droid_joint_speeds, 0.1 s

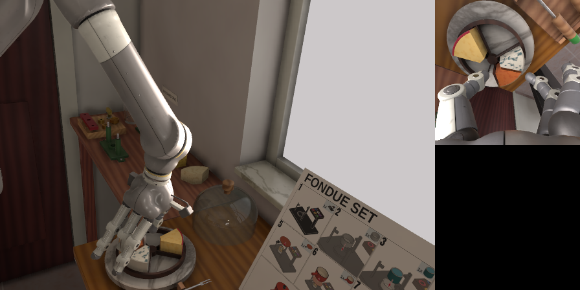R joints 28 35 -25 113 8 57 83, 360 -317 991, -9 20 -98, -97 -24 4, 77, tips 0 -51 176, 30 112 167, 0 49 179, -30 112 167. Torso joints 875. Camera -80 -904 1591, 69 58 -43, 68 -73 8

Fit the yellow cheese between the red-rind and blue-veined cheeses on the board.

[-0.38, -0.09, 0.22, 0.07, -0.44, -0.17, -0.49, 0.48, 0.000, 0.000, 0.000, 0.000, 0.000, 0.000, 0.000, 0.000, 0.000, 0.000, -0.006, 0.015, 0.000]
